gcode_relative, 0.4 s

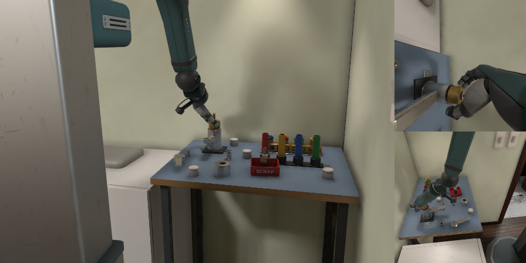R 690 -165 958, 26 -54 -80, 90 43 1, 62, tips 15 9 124, 21 85 126, 4 85 125. Base. Camera -522 -373 1231, 95 21 -24, 21 -98 -3

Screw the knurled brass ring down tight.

G91 G1 X0.0 Y0.0 Z0.0 A-0.5 B-0.2 C0.4 S52.5
M100 (thumb) -0.1 5.4 0.0
M100 (index) 0.0 -4.8 0.0
M100 (middle) 0.0 -5.1 0.0
